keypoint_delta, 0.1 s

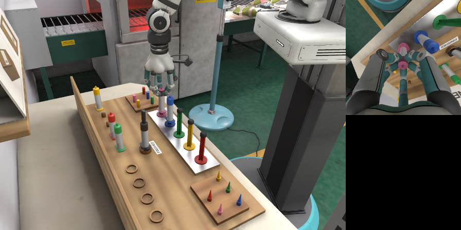R -38 458 828, 2 100 1, -89 2 -45, 22, tips 0 -20 145, 18 -6 145, 11 15 145, -11 15 145, -19 -5 146. Base. Camera 588, 1 56 83, 100 -1 0

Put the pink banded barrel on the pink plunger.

R498467501513500507486500493t500492501i509498501m505507501r495507501l493497500 B500500500
